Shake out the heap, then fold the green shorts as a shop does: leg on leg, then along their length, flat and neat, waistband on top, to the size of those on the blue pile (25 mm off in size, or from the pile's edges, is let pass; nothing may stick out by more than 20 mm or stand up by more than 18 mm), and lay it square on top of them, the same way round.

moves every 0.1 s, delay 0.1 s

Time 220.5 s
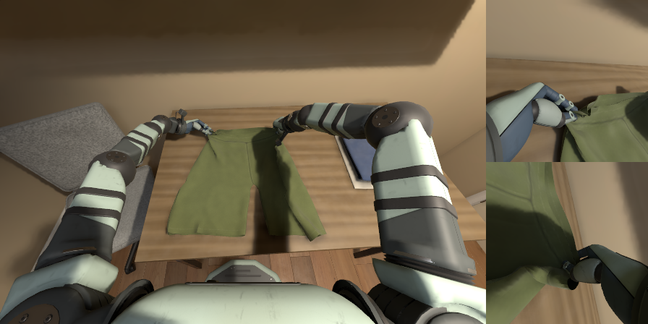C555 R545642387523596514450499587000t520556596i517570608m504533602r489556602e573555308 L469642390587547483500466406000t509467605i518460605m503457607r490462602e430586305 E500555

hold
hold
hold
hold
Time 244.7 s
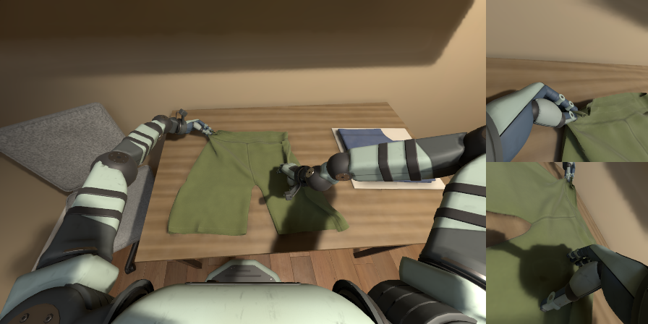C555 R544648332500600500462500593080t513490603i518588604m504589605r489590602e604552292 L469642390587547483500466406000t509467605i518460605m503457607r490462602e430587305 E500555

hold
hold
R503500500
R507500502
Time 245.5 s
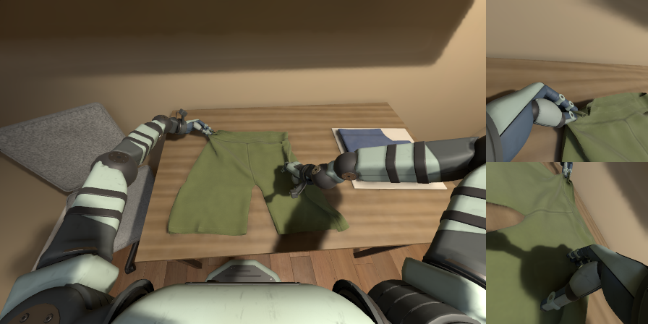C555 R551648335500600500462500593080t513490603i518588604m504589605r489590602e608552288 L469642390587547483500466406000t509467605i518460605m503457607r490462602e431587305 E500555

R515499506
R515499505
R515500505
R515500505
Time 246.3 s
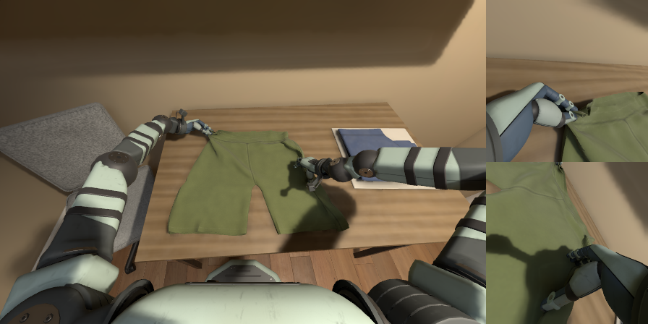C555 R564648340500600500462500593080t513490603i518588604m504589605r489590602e615554282 L469642390587547483500466406000t509467605i518460605m503457607r490462602e430587305 E500555

R515500505
R515499505
R515499505
R515499505
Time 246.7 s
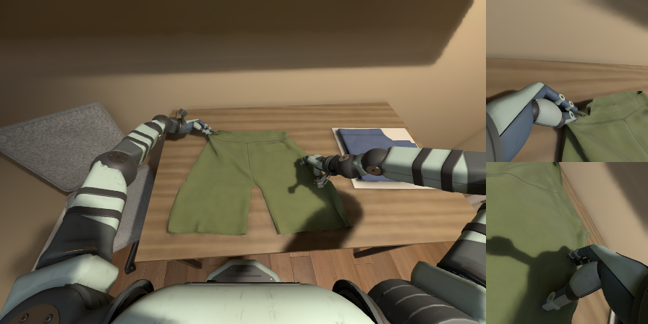C555 R571648343500600500462500593080t513490603i518588604m504589605r489590602e617554279 L469642390587547483500466406000t509467605i518460605m503457607r490462602e430586305 E500555

R514499505
R514499505
R514499505
R515499505
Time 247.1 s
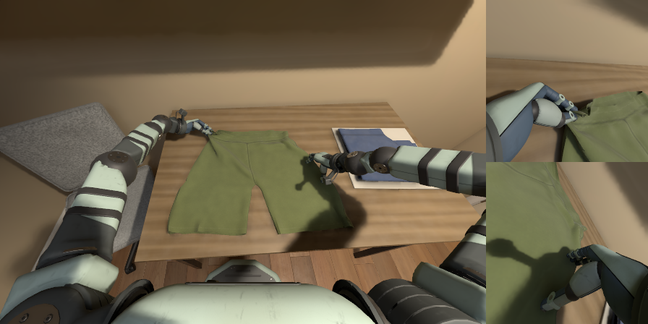C555 R577648346500600500462500593080t513490603i518588604m504589605r489590602e618555277 L469642390587547483500466406000t509467605i518460605m503457607r490462602e430586305 E500555

R515500505
R515500505
R515500505
R514499504
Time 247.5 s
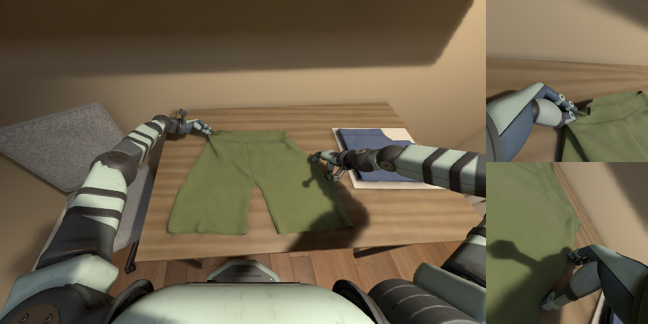C555 R584648349500600500462500593080t513490603i518588604m504589605r489590602e619555276 L469642390587547483500466406000t509467605i518460605m503457607r490462602e430586305 E500555

R511499503
R508498503
hold
hold
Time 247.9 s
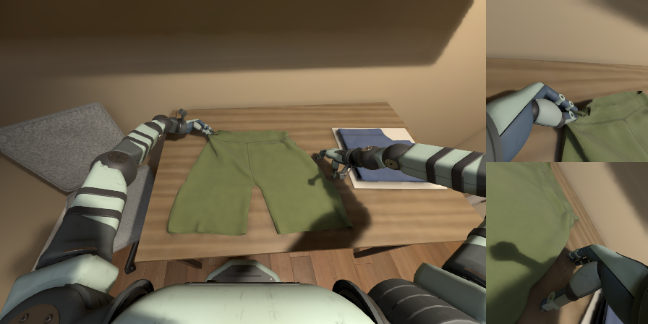C555 R588648350500600500462500593080t513490603i518588604m504589605r489590602e619556276 L469642390586547483500466406000t509467605i518460605m503457607r490462602e430586305 E500555

hold
R498499500 L498499497 B500500499
R496499501500499500500 L495499496500499500500 B500500497
R493499503500498500500 L491499496500498500500 B500501493
R490499506500498500500 L487498495500498500500 B500501489
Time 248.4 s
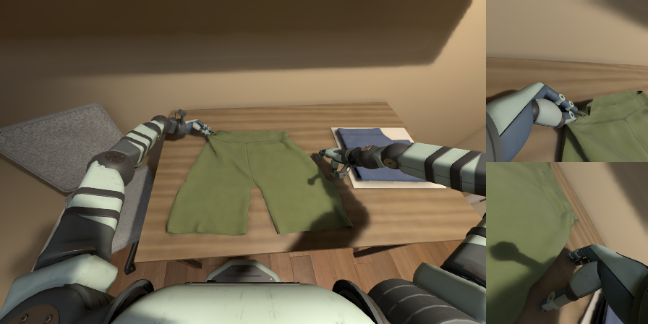C555 R586648351500600500461500592080t513490603i518588604m504589605r489590602e618555277 L467642390587547484502466406000t509467605i518460605m503457607r490462602e428585304 E500555

R488499507500497500500 L484498494500497500500 B500501485
R486499508500496500500 L480498493500496500500 B500502483
R484499509500496500500 L479499491500496500500 B500502481
R482498510500496500500 L477499491501496500500 B500502480
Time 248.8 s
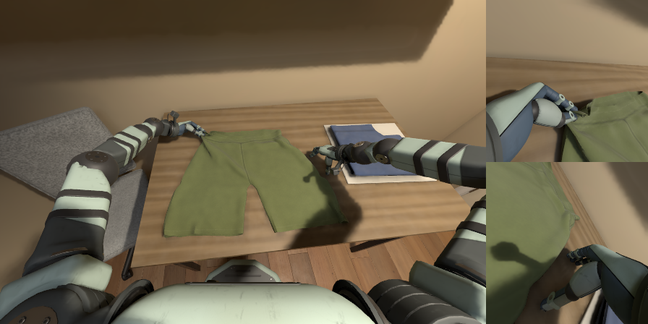C555 R580648355500600500456500590080t513490603i518588604m504589605r489590602e614555283 L459642387587547489507466406000t509467605i518460605m503457607r490462602e419582301 E500555

R481499510500496500500e489504514 L477499491500496500500 B500502479
R482500509500496500500 L478499491500496500500 B500502479
R483500509501496500500 L479498491500496500500 B500502480
R484499508501497500500 L481498491500497500500 B500502481
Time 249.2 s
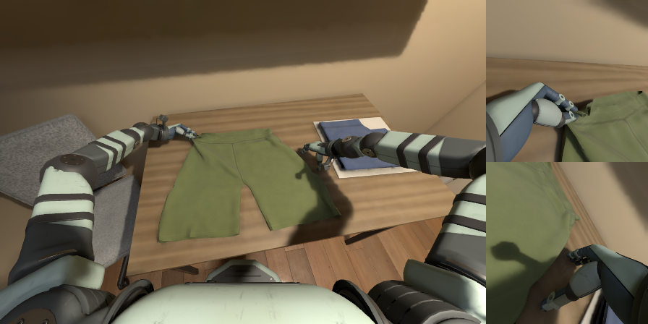C555 R572648360500600500451500587080t513490603i518588604m504589605r489590602e610556288 L450642384588547495513466407000t509467605i518460605m503457607r490462602e411580297 E500555

R485498506500497500500 L483499491500497500500 B500502483
R487498505500497500500 L486500492500498500500 B500502486
R491499504500498500500 L489499494500498500500 B500501490
R494500502500499500500 L493499496 B500500493
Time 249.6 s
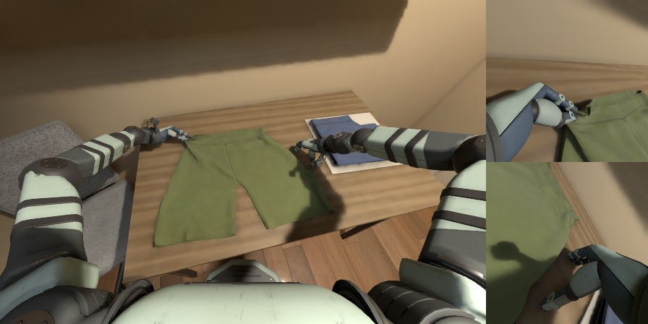C555 R567648362500600499447500585080t513490603i518588604m504589605r489590602e606556292 L444642381588547498516466407000t509467605i518460605m503457607r490462602e407578294 E500555

hold
hold
hold
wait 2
Re503507499
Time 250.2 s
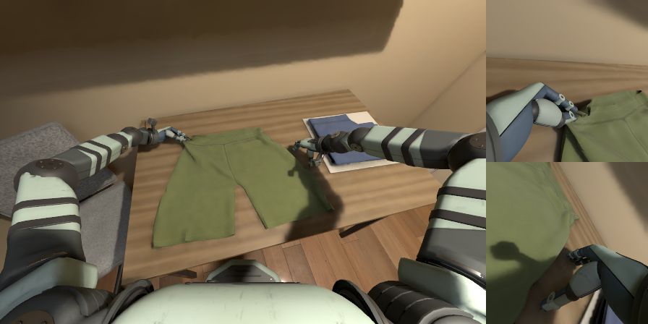C555 R566648363500600499447500585080t513490603i518588604m504589605r489590602e606557292 L443643381588547498516466407000t509467605i518460605m503457607r490462602e406578294 E500555

Re507514497
Re507516497
Rt500502501i500499500r500499500e506514497
R498494496500499500500t500508501i500496501m500497500r500496500
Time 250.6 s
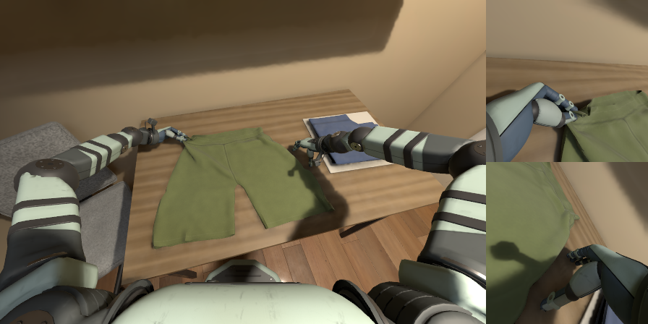C555 R566648363500600500447500585080t513490603i518588604m504589605r489590602e609562290 L443642381588547498516466407000t509467605i518460605m503457607r490462602e406578294 E500555

R495485492500498500500t500512501i500494501m500493500r500492500
R491473487500496500500t500511501i500493500m500490500r500490500
R486464482500495500500i500494499m500489500r500490500e507484489
R483466479500494500500t500504499m500495500r500495500 L500498498
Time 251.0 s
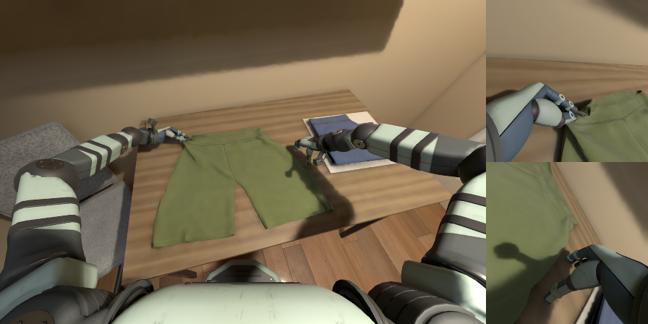C555 R563640359500600500443500582064t513502606i517578607m504581605r490581602e612557286 L443643381588547498516466407000t509467605i518460605m503457607r490462602e406578293 E500555

R481475478500493500500t500499498i500501499m500495500r500496500
R478484478500492500500t500499499i500499500
R475490477500490500500t500501500m500499500r500498500
R473494476500488500500t500511500i500493500m500497500
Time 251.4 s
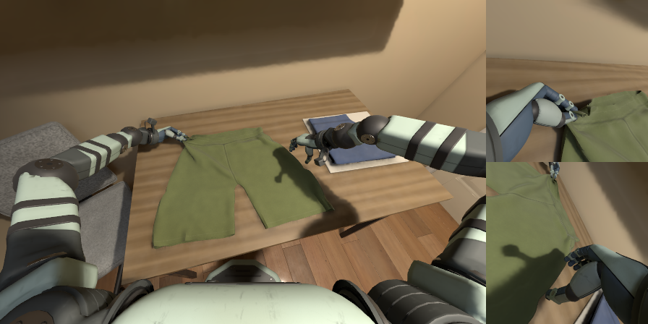C555 R555630349500600500434500576059t513503604i517576606m504575605r490575602e613552283 L443642381588547498516466407000t509467605i518460605m503457607r490462602e406578294 E500555

R470495475500488500500t500501500i500499500m499500500 L500499499
R468495475500489501500t500506500i500498500m500498500
R466495474500489501500t500496500i500502500m500501500
R465496474500488500500
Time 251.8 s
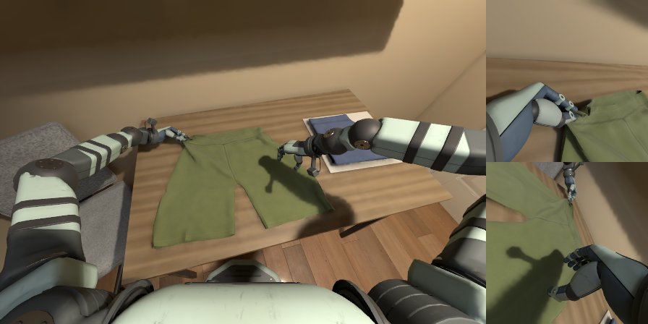C555 R541628338500600500422500563051t513509605i517572606m503573605r490575602e611550285 L443642381588547498516466407000t509467605i518460605m503457607r490462602e406578294 E500555

R464496474500488500500e484497514
R462496474500489500500e483498515
R461497474499489500500
R461498474499489500500
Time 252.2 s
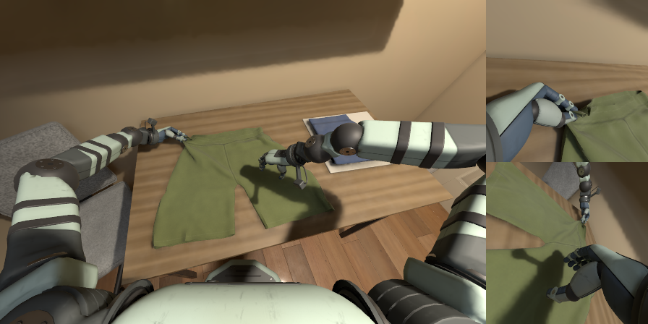C555 R524627327500600500412500548056t513505605i517574606m504574605r490575602e603547291 L443642381588547498516466407000t509467605i518460605m503457607r490462602e406578294 E500555

R460498474500489501500
R459498474500488501500
R461498476500488500500
R462498477500489500500
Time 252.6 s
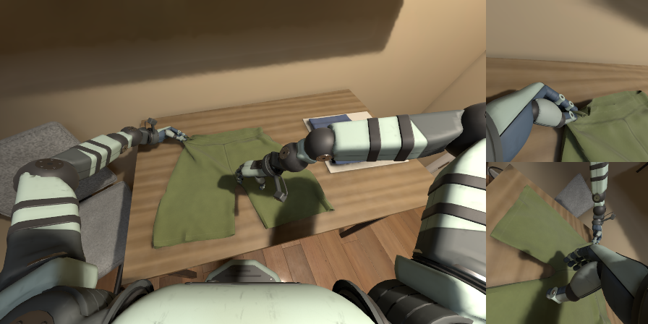C555 R507626316500600500405500531056t513505605i517574606m504574605r490575602e590544299 L443642381588547498516466407000t509467605i518460605m503457607r490462602e407578294 E500555

R462498478500489501500e467501514
R462499478500490501500e465503513
R463500479500492500500e463502511
R462501480500493500500e462504510
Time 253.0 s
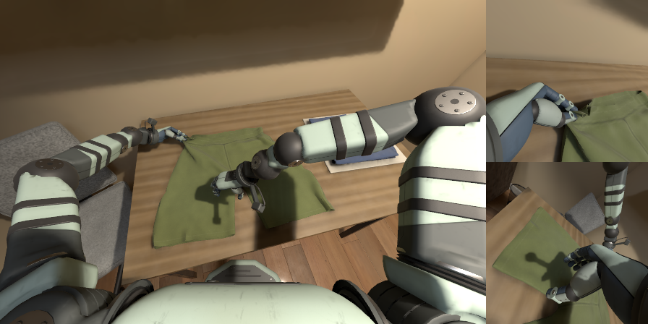C555 R490626306500600500401500516056t513505605i517574606m504574605r490575602e574544304 L443642381588547498516466407000t509467605i518460605m503457607r490462602e407578294 E500555

R463502480501493501500e462504507
R464503480501494501500e461503504
R463504481500494500500e461506503
R462505481500494500500
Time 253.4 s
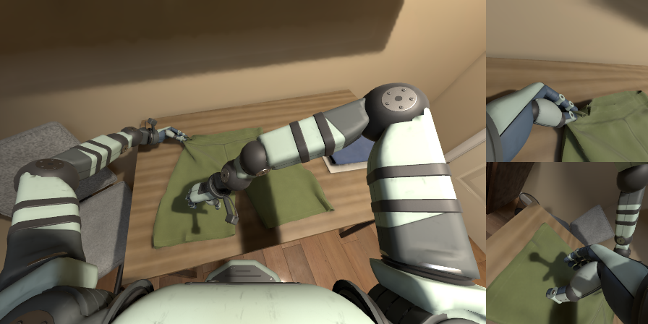C555 R473627298500600500400500506056t513505605i517574606m504574605r490575602e556546306 L443642381588547498516466407000t509467605i518460605m503457607r490462602e407578294 E500555

R462506482500494501500
R462506482500493501500
R462507482500493500500
R462508483500494500500
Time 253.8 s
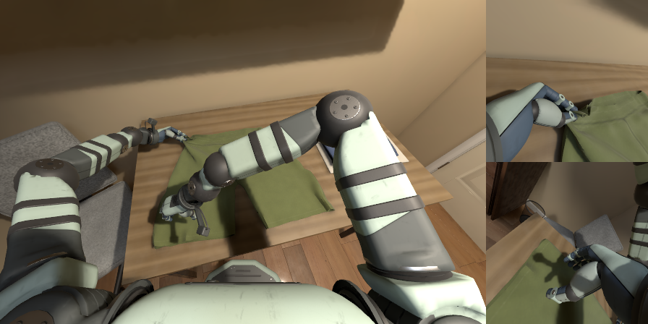C555 R456630290500600500400500496056t513505605i517574606m504574605r490575602e539549304 L443642381588547498516466407000t509467605i518460605m503457607r490462602e407578294 E500555

R461508483501494501500
R467507486501495501500e469517491
R475506489500496500500e479521495
R485503493e488515497
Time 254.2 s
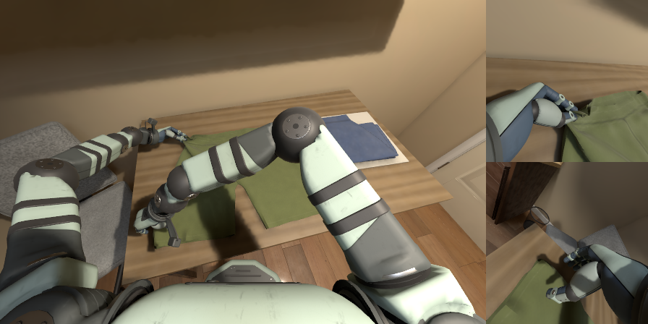C555 R440634284500600500401500487056t513505605i517574606m504574605r490575602e525556301 L443642381588547498516466407000t509467605i518460605m503457607r490462602e407578294 E500555

R495500497500499501500e495508499
hold
hold
hold
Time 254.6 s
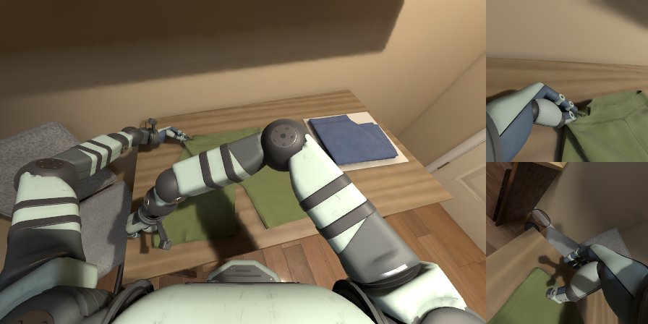C555 R437635282500600500401500486056t513505605i517574606m504574605r490575602e524558300 L443642381588547498516466407000t509467605i518460605m503457607r490462602e407578294 E500555

hold
R502500499
R503500500
R503500500
hold
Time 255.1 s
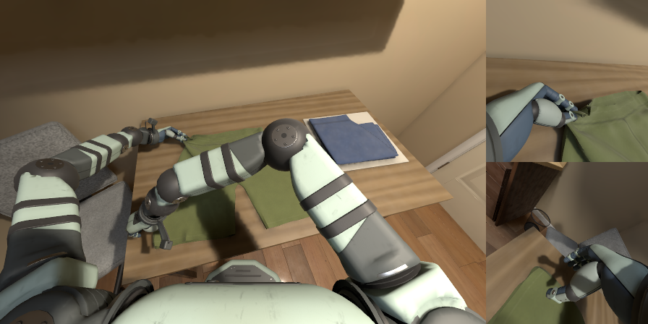C555 R438635283500600500401500486056t513505605i517574606m504574605r490575602e525558301 L443642381588547498516466407000t509467605i518460605m503457607r490462602e407578294 E500555

hold
hold
R501501499
R501502499
R501503499
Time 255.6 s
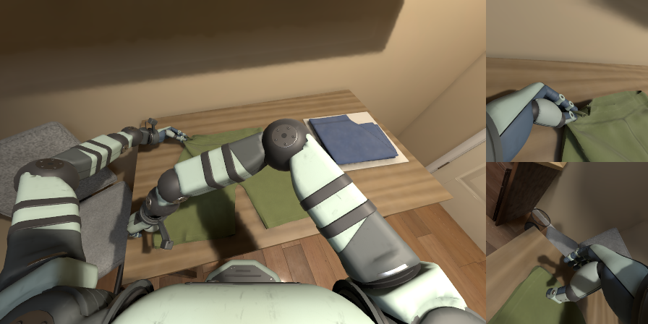C555 R438636283500600500401500486056t513505605i517574606m504574605r490575602e525558301 L443642381588547498516466407000t509467605i518460605m503457607r490462602e407578294 E500555

R501504499
R501504499
R501504499
R501504499
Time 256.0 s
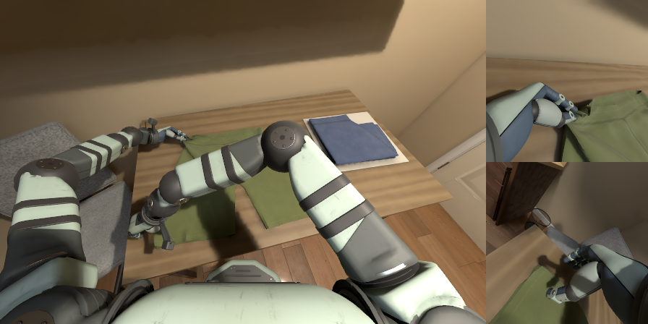C555 R438638283500600500401500486056t513505605i517574606m504574605r490575602e524559301 L443642381588547498516466407000t509467605i518460605m503457607r490462602e407578294 E500555

R501504499
R501504499
R501503499
R501502499e498506500
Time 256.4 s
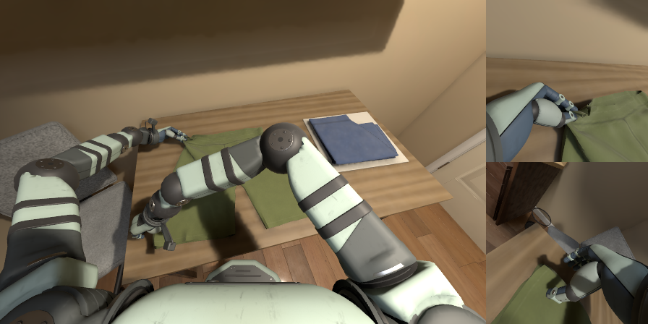C555 R438640283500600500401500486056t513505605i517574606m504574605r490575602e524561301 L443642381588547498516466407000t509467605i518460605m503457607r490462602e407578294 E500555

Re500506501
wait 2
R501500499
Rt500499500i500501500
Rt500503500i500498500m500496500r500496500
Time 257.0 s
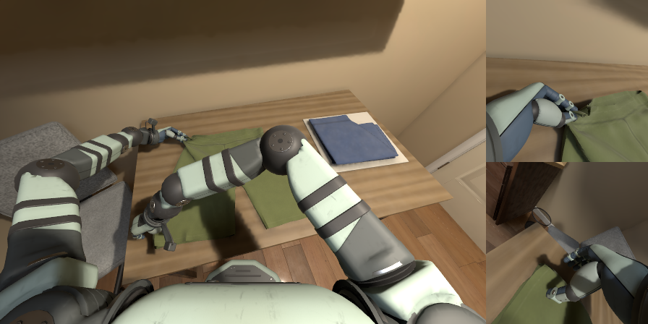C555 R438640283500600500401500486056t513505605i517574606m504574605r490575602e524562301 L443643381588547498516466407000t509467605i518460605m503457607r490462602e407578294 E500555

R503499499t500504500i500497500m500495500r500495500
R504499499m500495500r500495500
R504499500t500504500i500497500m500495500r500495500
R504499500i500496500m500495500r500495500
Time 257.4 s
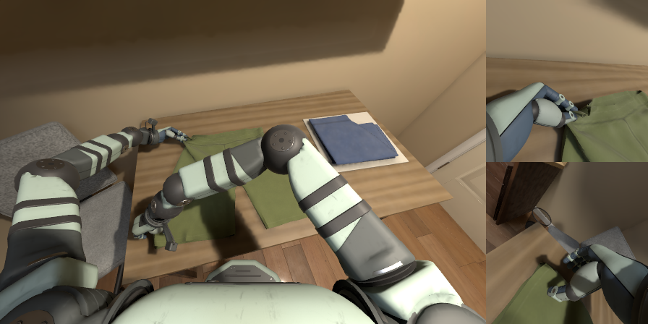C555 R439640283500600500401500486048t513509605i517571606m504569605r490569602e525562302 L443643381588547498516466407000t509467605i518460605m503457607r490462602e407578294 E500555

R504499499t500504500m500495500r500495500
R503499499t500504500i500496500m500495500r500495500
R503500500t500504500i500495500m500495500r500495500
R504500500t500504500i500495500m500495500r500495500
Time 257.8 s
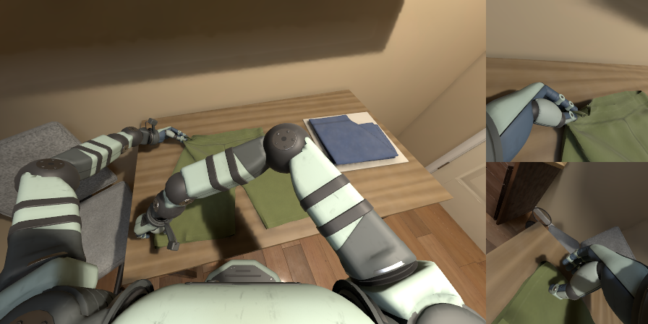C555 R440640283500600500401500486038t513513605i517566606m504562606r490563602e526562302 L443643381588547498516466407000t509467605i518460605m503457607r490462602e407578294 E500555

R504499499t500504500i500494500m500494500r500495500
R504499499t500505500i500494500m500495500r500495500
R504499499t500505500i500493500m500494500r500495500
R504499500t500505500i500493500m500494500r500495500
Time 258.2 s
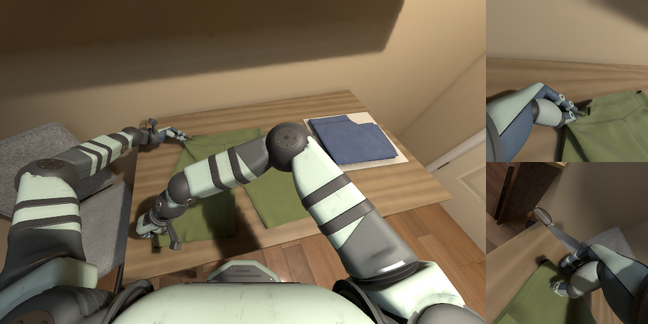C555 R441640283500600500401500486025t513518605i517558606m504555606r490556602e527561303 L443643381588547498516466407000t509467605i518460605m503457607r490462602e407578294 E500555

R503499500t500505500i500493500m500494500r500495500
R503500500t500506500i500493500m500494500r500495500
R504500499t500506500i500493500m500494500r500495500
R504499499t500506500i500493500m500494500r500495500
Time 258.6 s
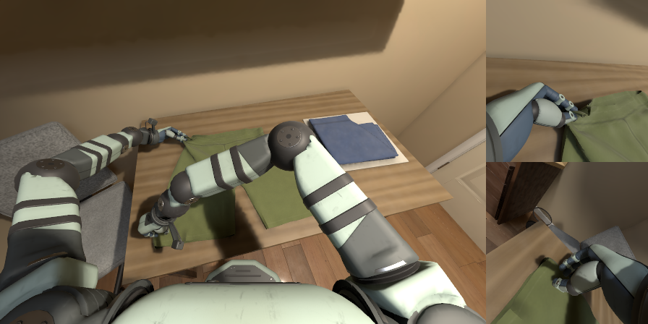C555 R443640283500600500401500486011t513525605i517549606m504548606r490550602e528561303 L443643381588547498516466407000t509467605i518460605m503457607r490462602e407578294 E500555

R504499500t500506499i500493499m500494499r500495500
R504499500t500506499i500494499r500495500
R504500500t499505500r500495500
R503501499t499504500
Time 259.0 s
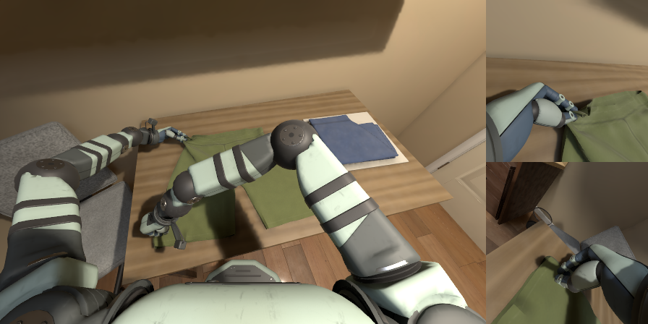C555 R444640284500600500401500486000t513532604i517542605m504542605r490544602e529561303 L443643381588547498516466407000t509467605i518460605m503457607r490462602e407578294 E500555

R501502499t500504500
R501502499t500502499i500498499
R501502499t501510496i500493497m500497499
Rt503520491i499487495m500494497
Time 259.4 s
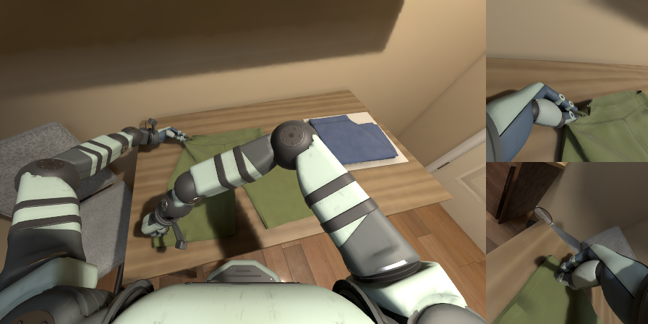C555 R444641284500600500401500486000t512534604i518542605m504542605r490542602e529562304 L443643381588547498516466407000t509467605i518460605m503457607r490462602e407578294 E500555

R501500499t501511496i499493498m500497499
Rt501502500i499498499m500501500
Ri500498499m500500501
Rt501502499
R502500499i501499500m500499500 L502499499 B500501500
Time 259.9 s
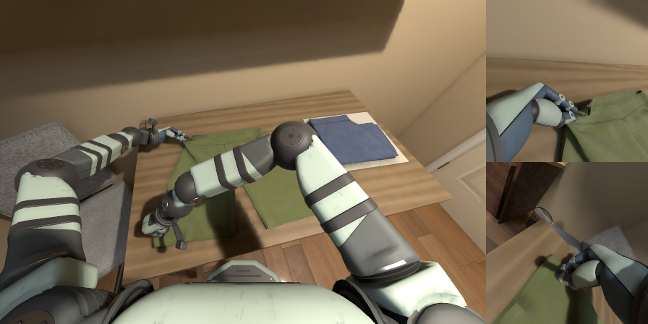C555 R444642284500600500401500486000t511534604i517540605m503541605r490542602e529562303 L443643381588547498516466407000t509467605i518460605m503457607r490462602e407578294 E500555

R505500500 L505499499 B499504500
R509499501 L508499500 B499507500
R510499500i500499500 L511498500 B498510500
R511499500 L512498501 B498512500
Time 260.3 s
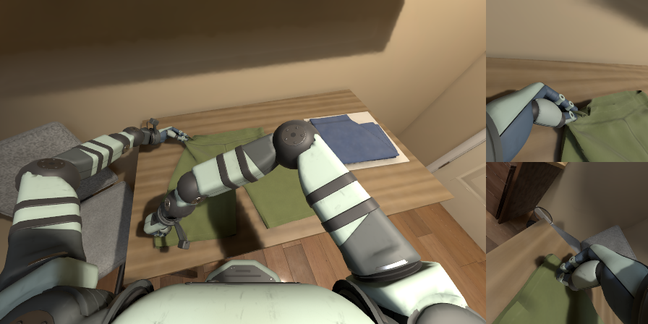C555 R446642284500600500401500486000t512534604i519541605m503541605r490542602e531561304 L445643382588547498516466407000t509467605i518460605m503457607r490462602e407578294 E500555

R513499501 L513499501 B498513500
R513499501 L513499501 B498512500
R510499501 L511499500 B498510500
R508499501 L508498499 B499507500
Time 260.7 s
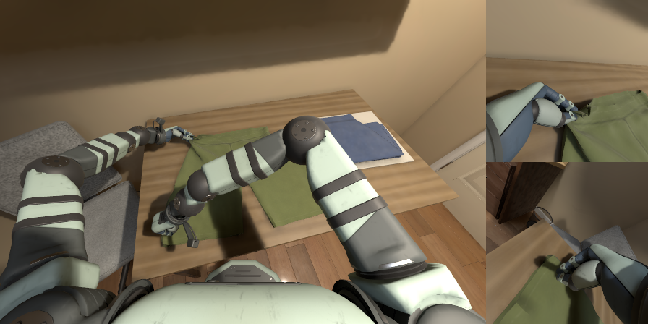C555 R452642285500600500401500486000t512534604i519541605m503541605r490542602e536560306 L451643383588547498516466407000t509467605i518460605m503457607r490462602e409578296 E500555

R505500500 L505498499
hold
hold
R501499499
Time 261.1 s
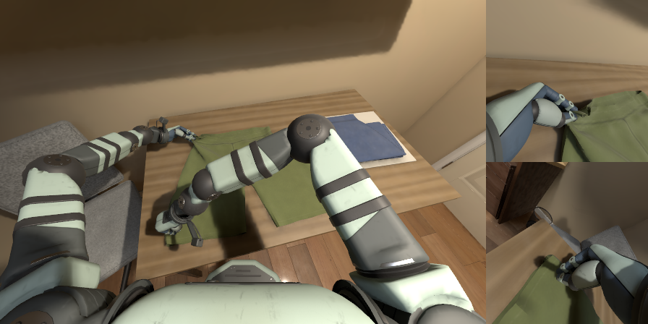C555 R453642285500600500401500486000t512534604i519541605m503541605r490542602e537560306 L452643383588547498516466407000t509467605i518460605m503457607r490462602e410578296 E500555

Ri499499499
hold
Rt501504499
Rt501504499
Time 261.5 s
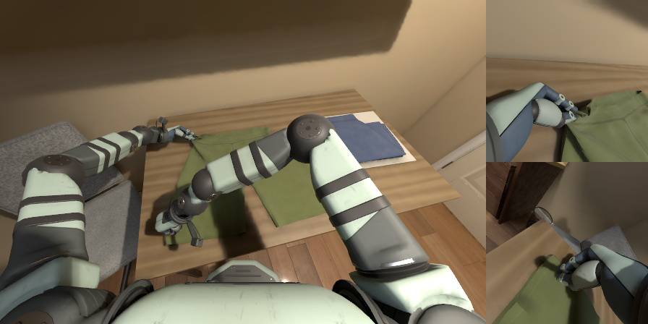C555 R453642285500600500401500486000t511534604i518540605m503541605r490542602e537560306 L452643383588547498516466407000t509467605i518460605m503457607r490462602e410578296 E500555

hold
Rt501504499
hold
R500499498t501500499i501504501m500503500r499504501
R498499497t500487501i502517503m500516502r499514502
R495499496t500474501i501531502m499531502r499528500
R493500495500499500500t500472500i500531500m500524500r500523499
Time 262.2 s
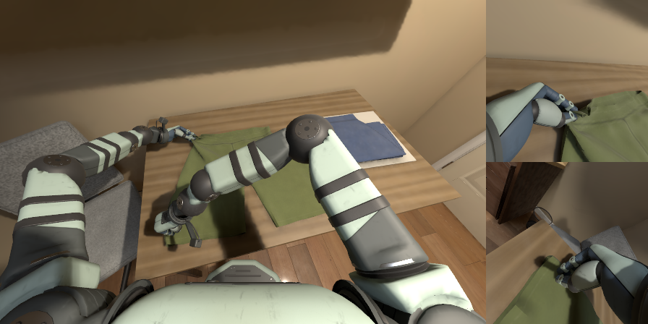C555 R451642285500600500401500486020t512522605i519554608m503556607r489557604e535560306 L452643383588547498516466407000t509467605i518460605m503457607r490462602e410578296 E500555

R492500495t501481499r501513499
R492499495i499509498m501508498r501509499
R493499495
R494500496500499500500t501500500
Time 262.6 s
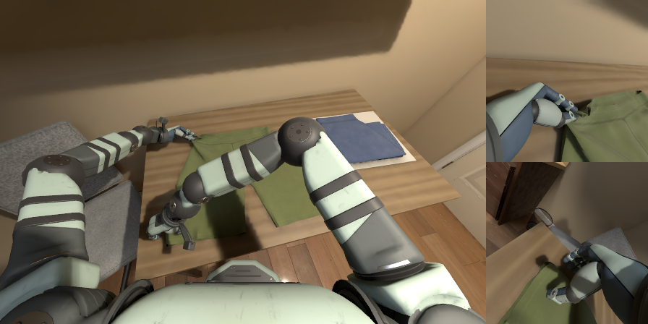C555 R448642283500600500401500485057t512504604i518574606m504573605r489573602e532561304 L452643383588547498516466407000t509467605i518460605m503457607r490462602e410578296 E500555

R494500496t500501500
R494499496
R495499496501499500500
R496500497
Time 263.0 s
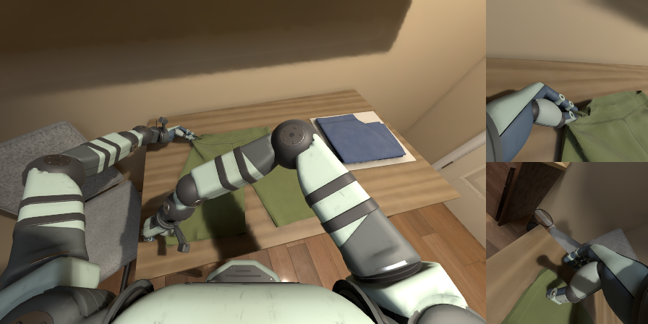C555 R445642281500600500401500484057t513505604i518575606m504574605r489575602e529561303 L452643383588547498516466407000t509467605i518460605m503457607r490462602e410578296 E500555

R497500497
R497500497500499500500
R497501498
R498503498
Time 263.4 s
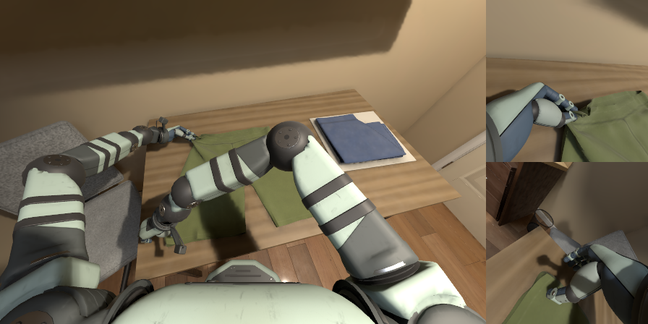C555 R443642281501600500402501482057t513505604i518575606m504574605r489575602e527561302 L452643383588547498516466407000t509467605i518460605m503457607r490462602e410578296 E500555

R499505498
R499507498500500499500
R499507498e496509499
R500505499e500511501
